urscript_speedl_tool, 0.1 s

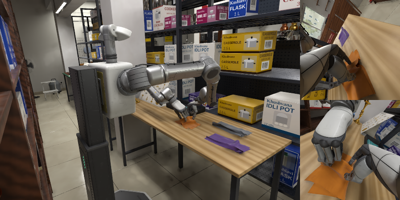R 284 546 1357, -12 99 -7, -49 0 87, 20, tips 14 26 134, 16 76 135, 7 47 80, -11 43 71. L 218 551 1333, 31 93 18, -54 2 84, 20, tips 14 -25 134, 17 -76 135, 7 -47 80, -11 -43 71. Base. Camera 597, -2 28 96, 100 6 0

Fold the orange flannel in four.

speedl(in_tool([-0.004, -0.013, -0.051, 0.00, 0.00, 0.00]), a=5) # right
rq_move(206) # right
set_thumb([0.000, 0.000, 0.000]) # right
set_index([0.000, 0.000, 0.000]) # right
set_middle([0.000, 0.000, 0.000]) # right
set_ring([0.000, 0.000, 0.000]) # right
speedl(in_tool([-0.007, -0.011, -0.031, 0.00, 0.00, 0.00]), a=5) # left
rq_move(205) # left
set_thumb([0.000, 0.000, 0.000]) # left
set_index([0.000, 0.000, 0.000]) # left
set_middle([0.000, 0.000, 0.000]) # left
set_ring([0.000, 0.000, 0.000]) # left
set_base([0.000, 0.000, 0.00])
